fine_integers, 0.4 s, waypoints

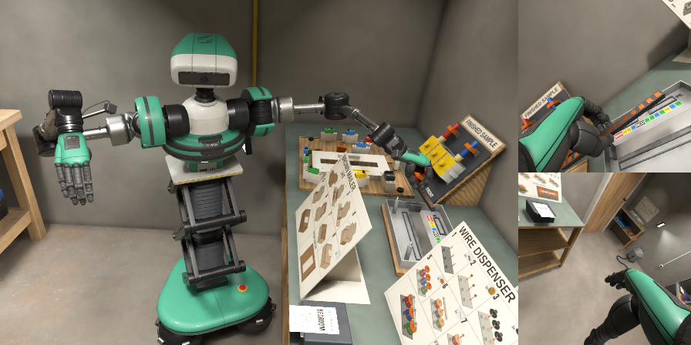R 431 -406 310, 0 0 -100, 100 0 0, 96, tips 15 -12 123, 21 106 124, 4 106 125, -13 107 122, -28 104 102. L 550 586 187, 11 21 -97, -42 -88 -23, 7, tips 15 -35 124, 23 -57 125, 5 -56 124, -10 -43 56, -22 -42 51. Base. Camera 1352 -316 826, -81 33 -49, 37 93 3
43101,-40622,30990,-22211,-22213,-11,9600,1494,-1202,12307,2112,10564,12424,394,10632,12533,-1255,10668,12163,-2814,10436,10223,54979,58602,18697,-28401,6518,-869,673,1549,-3486,12424,2325,-5708,12494,514,-5611,12429,-1006,-4317,5574,-2211,-4215,5093,0,0,0

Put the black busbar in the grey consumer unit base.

42996,-40668,30996,-22215,-22215,-1,9600,1492,-1200,12307,2112,10562,12425,393,10631,12533,-1256,10666,12164,-2815,10434,10224,54946,58556,18787,-28502,6463,-880,0,1765,-5382,11746,2166,-4827,12139,596,-4749,12005,-1017,-4335,5555,-2175,-4222,5103,-297,433,-785
